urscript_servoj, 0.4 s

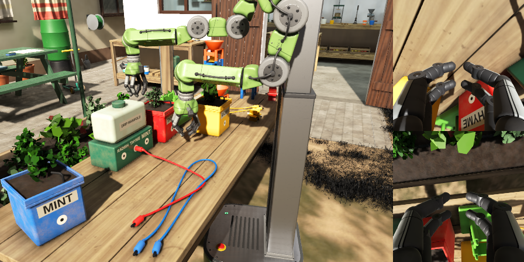R joints -8 19 59 10 35 -107 153, 598 -120 145, -2 1 -100, -35 -94 0, 26, tips 18 -21 147, 18 21 146, -18 21 147, -18 -22 147. L joints -7 -54 54 93 155 106 -2, 300 133 69, 6 -15 -99, 91 41 -1, 12, tips 18 15 144, 18 -13 143, -18 -12 143, -18 13 143. Torso joints 781. Base. Camera 37 1239 542, 18 -91 -38, -98 -19 -1
servoj([-0.1432, 0.3242, 1.0299, 0.1691, 0.6069, -1.8714, 2.6631]) # right
rq_move(202) # right
set_thumb([0.018, -0.021, 0.147]) # right
set_index([0.018, 0.021, 0.146]) # right
set_middle([-0.018, 0.021, 0.147]) # right
set_ring([-0.018, -0.022, 0.147]) # right
servoj([-0.1273, -0.9462, 0.9403, 1.6149, 2.7023, 1.8485, -0.0393]) # left
rq_move(230) # left
set_thumb([0.018, 0.015, 0.144]) # left
set_index([0.018, -0.013, 0.143]) # left
set_middle([-0.018, -0.012, 0.143]) # left
set_ring([-0.018, 0.013, 0.143]) # left
set_torso([0.781])
set_base([0.000, 0.000, 0.0000])

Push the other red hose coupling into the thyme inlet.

servoj([-0.1486, 0.3839, 0.9402, 0.1657, 0.5750, -1.8125, 2.6171]) # right
servoj([0.0670, -0.8392, 0.9616, 1.5521, 2.6125, 1.9301, 0.1347]) # left
rq_move(202) # left
set_thumb([0.018, 0.021, 0.147]) # left
set_index([0.018, -0.021, 0.146]) # left
set_middle([-0.018, -0.022, 0.146]) # left
set_ring([-0.018, 0.021, 0.146]) # left
